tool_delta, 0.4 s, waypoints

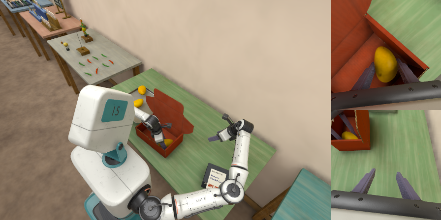R 299 884 632, -29 86 41, 82 -1 58, 68. L 1 1019 663, 28 96 5, 15 1 -99, 67. Base. Camera 1046, 0 72 69, 100 0 0

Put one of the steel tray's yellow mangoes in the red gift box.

R500500501 L499500504500500500497 B499500500
